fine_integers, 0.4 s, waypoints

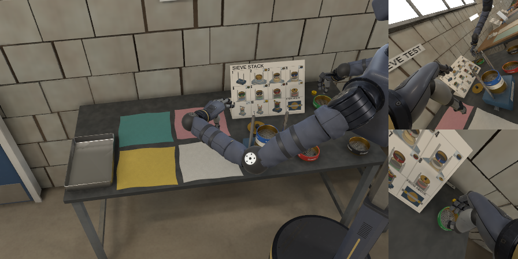R 414 -474 155, 0 0 -100, 82 -58 0, 26, tips 15 26 124, 21 67 125, 4 67 125, -13 68 122, -27 70 109. L 552 205 331, 2 -57 -82, -3 82 -58, 96, tips 15 12 123, 21 -106 124, 4 -106 125, -13 -107 122, -28 -104 102. Base. Camera -143 1088 1324, 51 -51 -69, -73 -69 -3
41437,-47446,15466,-27905,-14405,-66,2606,1485,2618,12439,2148,6730,12501,387,6718,12502,-1265,6784,12152,-2735,6965,10912,55204,20517,33138,-508,29842,-9444,9600,1505,1198,12309,2108,-10566,12424,398,-10619,12530,-1253,-10690,12154,-2812,-10438,10222,0,0,0

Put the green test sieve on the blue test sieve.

43411,-54835,11019,-28210,-13723,-70,2618,1493,2586,12428,2150,6735,12499,389,6724,12499,-1263,6790,12150,-2723,6900,10904,55230,20511,33135,-508,29846,-9442,9600,1503,1196,12309,2111,-10564,12424,397,-10617,12531,-1256,-10692,12153,-2813,-10436,10223,2,-3,-1
